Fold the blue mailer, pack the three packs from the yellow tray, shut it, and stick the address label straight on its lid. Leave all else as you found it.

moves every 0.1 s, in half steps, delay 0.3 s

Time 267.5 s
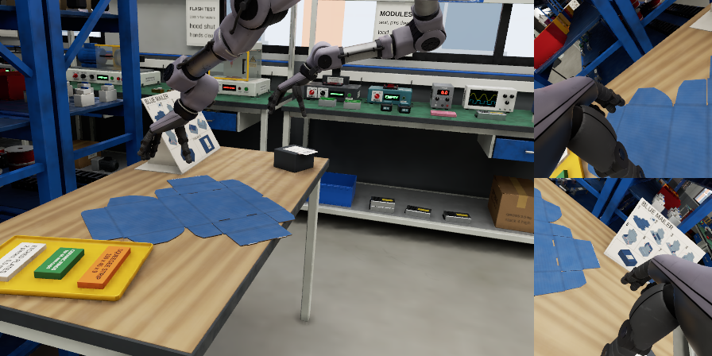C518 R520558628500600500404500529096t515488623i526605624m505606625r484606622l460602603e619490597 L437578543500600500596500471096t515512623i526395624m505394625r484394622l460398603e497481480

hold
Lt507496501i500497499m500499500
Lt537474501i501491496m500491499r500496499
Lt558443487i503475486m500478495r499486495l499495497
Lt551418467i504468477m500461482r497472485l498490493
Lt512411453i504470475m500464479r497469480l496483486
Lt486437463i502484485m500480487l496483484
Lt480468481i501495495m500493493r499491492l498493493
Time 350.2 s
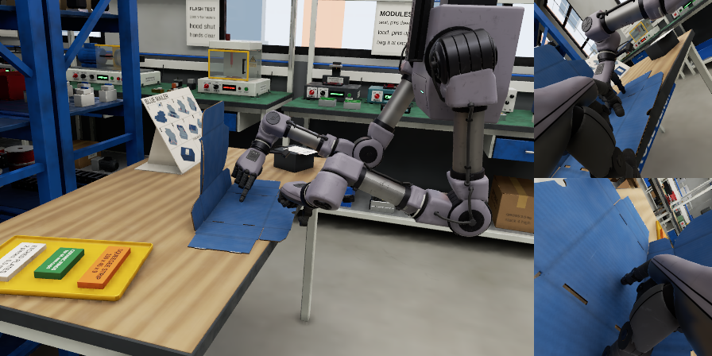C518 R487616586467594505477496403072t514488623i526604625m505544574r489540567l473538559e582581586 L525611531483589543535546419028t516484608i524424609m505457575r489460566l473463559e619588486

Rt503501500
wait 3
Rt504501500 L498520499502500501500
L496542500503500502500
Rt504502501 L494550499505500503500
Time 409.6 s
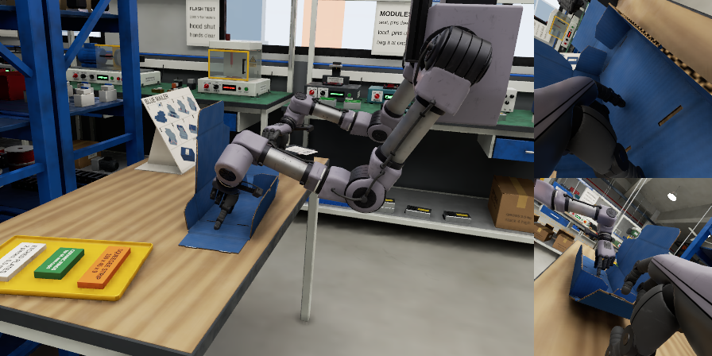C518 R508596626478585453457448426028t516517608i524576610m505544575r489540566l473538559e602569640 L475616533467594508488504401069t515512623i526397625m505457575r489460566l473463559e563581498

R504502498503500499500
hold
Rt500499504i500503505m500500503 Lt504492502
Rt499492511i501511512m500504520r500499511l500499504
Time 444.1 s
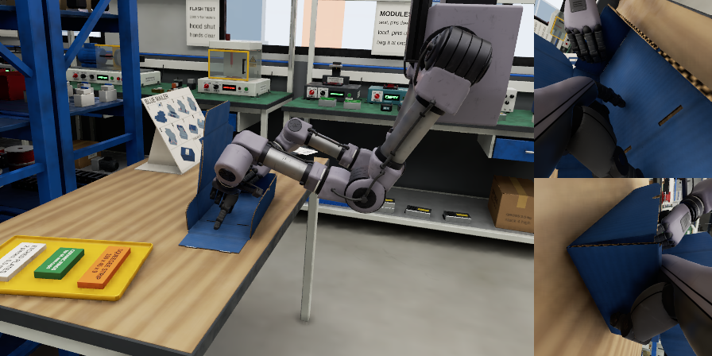C518 R486612589431570516475498403004t517537623i521555624m505557624r488558621l470558610e598587578 L475616533467594509488505401069t515511623i526397625m505457575r489460566l473463559e563581498

R504490512485498509500
R502490513481498512500 Lt505497500
R503488514478498512500t502537479i499485493r500495498l501493498
R502486515478498512500t504538478i499484492l501493498 Lt505498500
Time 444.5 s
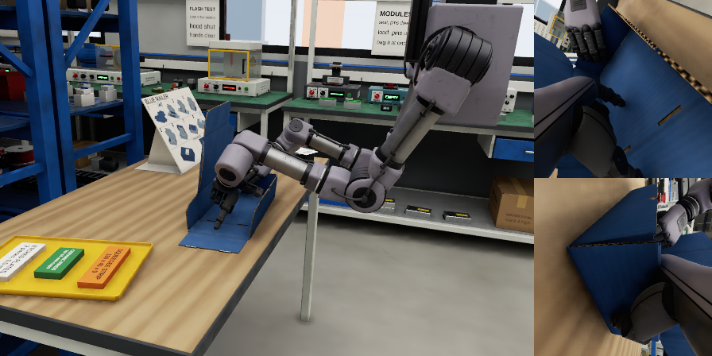C518 R486612590430570513475493403004t517537623i521555624m505557624r488559621l469559610e599587581 L475616533467594508488504401069t514511623i526396625m505457575r489460566l473463559e563581499

R501486514478498512500l501492498 Lt505498501
R502488513480498514500
R503488511480496514500t506539477i499486493m500491496l501491498 Lt505499501
R502486513479498515500t506539477i499486492l501491498
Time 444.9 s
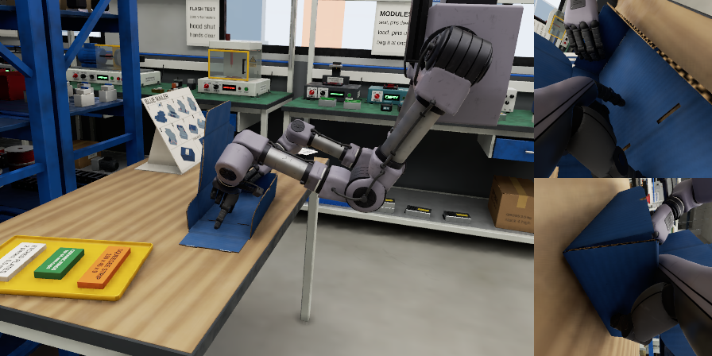C518 R487612590429570506474482405004t516536623i521554623m505557624r488560622l469563611e601588586 L475616533467594508488504401067t514509623i526395624m505457575r489460566l473463559e563580499

R502486513479498515500t506540477 Lt506500500
R502486513479498515500i499487493m500491495l501491498 Lt506502500
R500486512482498515500
Rl501491498 Lt507503500
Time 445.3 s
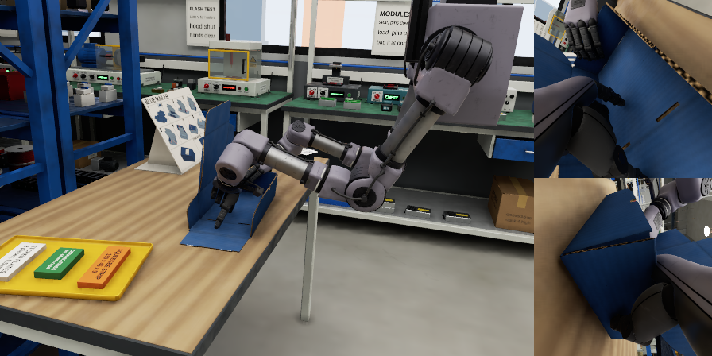C518 R487611591428569499474472407005t515534624i521552623m505556624r488561622l468566611e602588591 L475616534467594507488503401066t514507623i526395624m505457575r489460566l473463559e563580499

Rl501491498
hold
R501486510l501493498
Lt508503499
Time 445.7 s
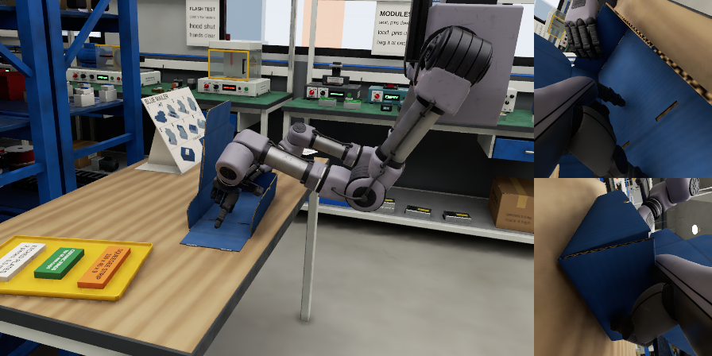C518 R487611591427568495474466410005t514533624i521551622m505556624r488561622l467569611e603588594 L475616533467594507488503401064t514506624i526395625m505457575r489460566l473463559e563580499

Rl501495499
Rl500496499
R499488509500498512500l500497499 Lt508502500
R500492507515498509500 Lt508503500
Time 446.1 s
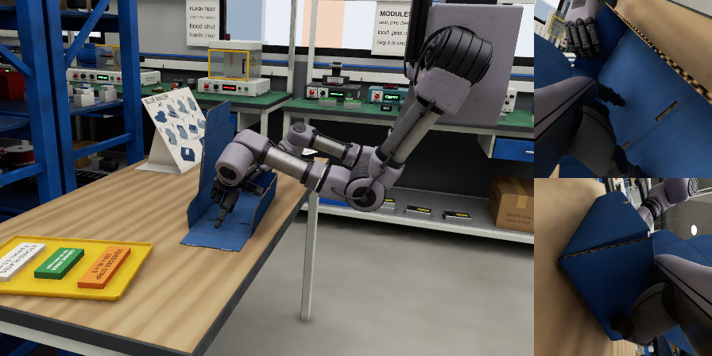C518 R487611591427568494475465410005t514533624i521551622m505556624r488562622l467570610e603588594 L475616533467594507487503401064t515506624i526395625m505457575r489460566l473463559e563580499

R500494504526498507500
R500498504533500504500t506539478i499485492m500489494 Lt508502500
R501500503531500503500t506540478i498480490m500485493r501492497
R501502503526500504500t505538479i498478489l500498500
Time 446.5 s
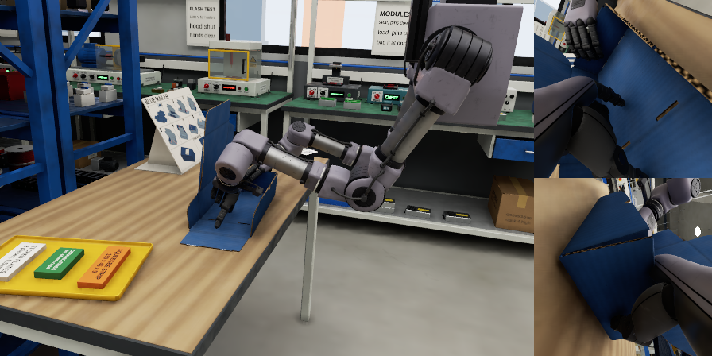C518 R487611591428569497476470408005t515535623i521553623m505557625r488562622l467571609e602588593 L475616534467594508487503401065t515506623i526396625m505457575r489460566l473463559e563580499

R501506503518500504500
R502508504510502504500
R502508504 Lt509502500
R502512504i498476488l500498500
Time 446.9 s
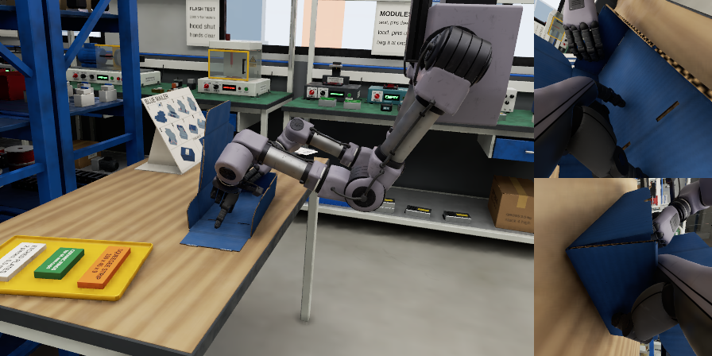C518 R487612592429570511476491403003t516538623i521556624m505558625r488560622l468567609e599588584 L475616534467594508487503401065t515507623i526397625m505457575r489460566l473463559e563580499

R502516504
R502520504
R502524504
R502528504t506539477i498480491m500487494l500499500
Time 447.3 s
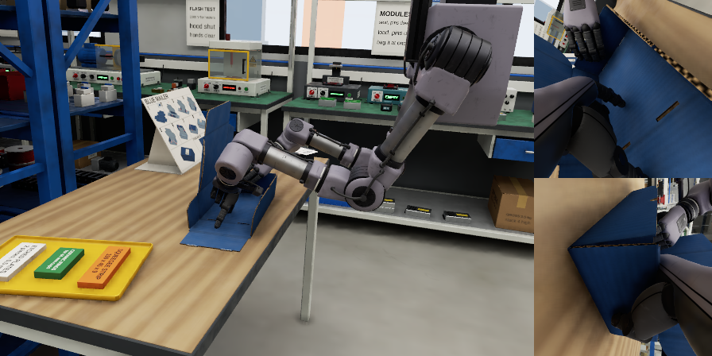C518 R487612592429569513476494403003t515538623i521555624m505557625r488559621l468566609e599587583 L475616534467594507487503401065t515507623i526397625m505457575r489460566l473463559e563580499

R502530504
hold
R502530504
hold
